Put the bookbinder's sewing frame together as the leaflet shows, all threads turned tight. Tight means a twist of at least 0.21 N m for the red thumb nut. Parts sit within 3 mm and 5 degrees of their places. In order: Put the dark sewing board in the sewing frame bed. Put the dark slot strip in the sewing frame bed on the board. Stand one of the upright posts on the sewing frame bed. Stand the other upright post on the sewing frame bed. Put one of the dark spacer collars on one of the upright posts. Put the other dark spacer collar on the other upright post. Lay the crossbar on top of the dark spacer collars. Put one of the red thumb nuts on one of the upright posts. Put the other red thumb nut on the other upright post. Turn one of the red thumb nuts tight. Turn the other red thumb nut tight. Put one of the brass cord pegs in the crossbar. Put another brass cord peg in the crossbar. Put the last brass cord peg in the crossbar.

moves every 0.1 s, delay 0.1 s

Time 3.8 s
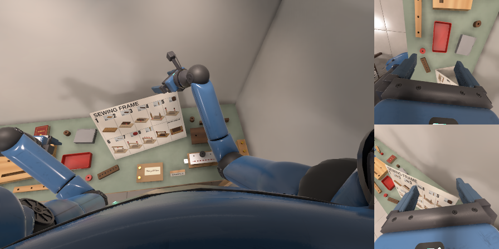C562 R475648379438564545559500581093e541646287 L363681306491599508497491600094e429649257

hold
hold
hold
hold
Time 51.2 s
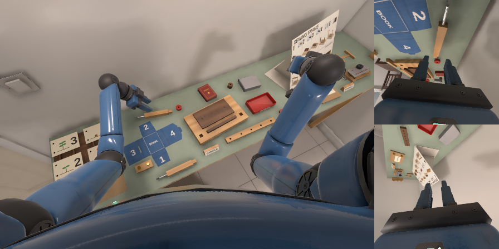C562 R608618371531565570409500541025e570645288 L455683371550586511480499598040e439641286

R527499497500507499500
R513499499
R504499500
hold
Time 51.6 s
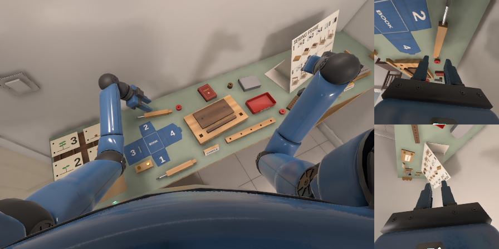C562 R616618370536564568412500547025e572644289 L455683371550586511480499598040e439641286

hold
L503510501
L507520502
L509525503500499500500
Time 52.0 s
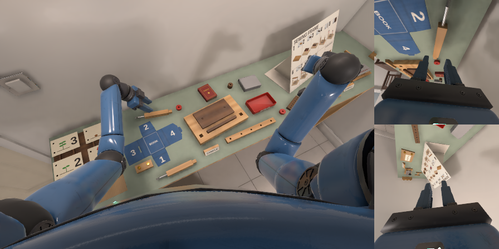C562 R616618370536564568412500547025e572644289 L456687371550586511480499598040e439641286

L509527503
L505524501
L502518501500500500500
L500516500
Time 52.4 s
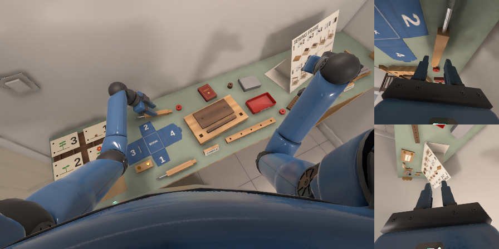C562 R616618370536564568412500547025e572644289 L459698373550586511479500598040e441640287

L500516500
L500515500
L500512500
L500507499
